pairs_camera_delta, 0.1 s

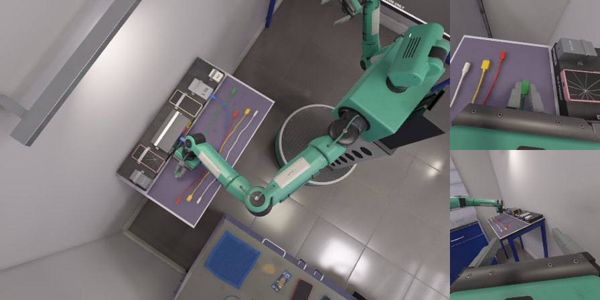R 479 -628 1301, -90 43 1, -43 -89 17, 110. L -217 107 1341, -44 68 59, -79 -60 11, 16. Base. Camera 2238, -1 -16 -99

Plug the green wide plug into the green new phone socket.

R: position x=+0 y=+0 z=+0 rotation rx=+0.0 ry=-0.1 rz=+0.0 | L: position x=+0 y=-5 z=-22 rotation rx=+0.1 ry=+1.3 rz=+8.9 grip=-16 | base forward=+0 left=+0 turn_left=+0.0
